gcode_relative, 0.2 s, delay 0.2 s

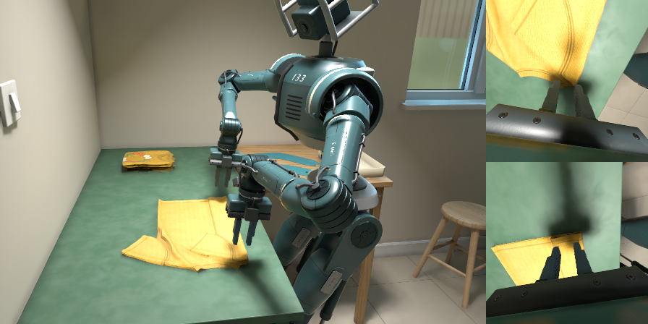R 294 -209 70, 13 0 -99, -99 0 -13, 25. L 288 188 67, 15 0 -99, -99 -2 -15, 26. Base. Camera 467 1126 616, -17 -93 -33, -98 17 3

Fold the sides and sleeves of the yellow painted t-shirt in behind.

T1 G91 G1 X9.0 Y-0.2 Z10.6 A-0.2 B1.0 C0.0 S30.6
T2 G91 G1 X15.3 Y-5.4 Z13.3 A0.3 B1.0 C-1.8 S31.2
